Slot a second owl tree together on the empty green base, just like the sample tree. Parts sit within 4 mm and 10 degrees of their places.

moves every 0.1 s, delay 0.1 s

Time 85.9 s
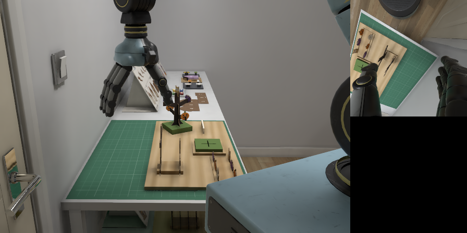C519 R478563468500600500411500455152t500408676i530590678m500590678r470590678e545423405

hold
Ri500503499r500503499
Ri500513494r500513494
Ri500520490r500520490
Ri500528483r500528483
Ri500522485r500522485
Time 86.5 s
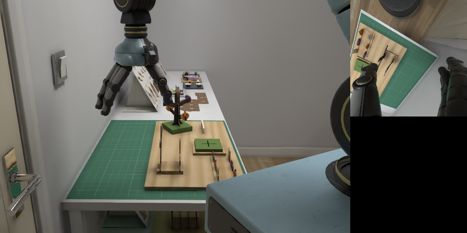C519 R478563468500600500411500455152t500407676i530615665m500590678r470615665e545423405

Ri500512491r500512491
Ri500506494r500506494
hold
Rt500496498i500503497m500498500r500503497
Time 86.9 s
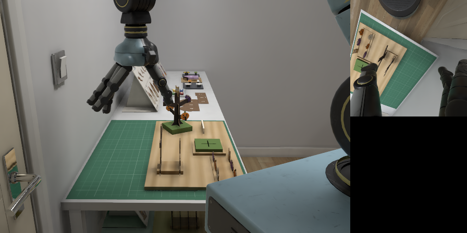C519 R478563468500600500411500455152t500407676i530621660m500590678r470621660e545423405

Rt500493495m500499499
Rt500499499m500486505
Rt500521508m500486504
Rt500521508m500486504
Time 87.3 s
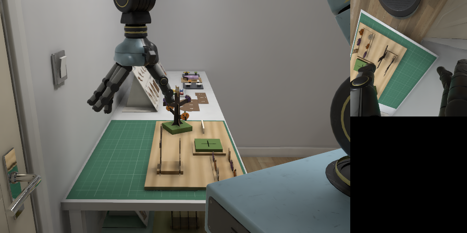C519 R478563468500600500411500455142t500412677i530621660m500578682r470621660e545423405

Rt500521508m500486503
Rt500521506m500486503
Rt500522505m500486502
Rt500521504m500486502
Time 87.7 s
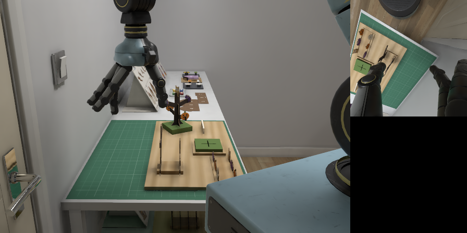C519 R478563468500600500411500455107t500433684i530621660m500564685r470621660e545423405

Rt500516502m500486501
Rt500512501m500486501
Rt500509500m500486500
Rt500508499m500486499
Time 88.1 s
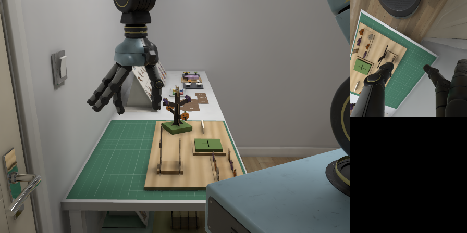C519 R478563468500600500411500455075t500449686i530621660m500547686r470621660e545423405

Rt500510498m500492499
R504496503500502501500t500537490i500505496m500483496r500505496
R510490509499504501500t500529491m500474493
R521494518499509503500t500516494i500503497m500480494r500503497
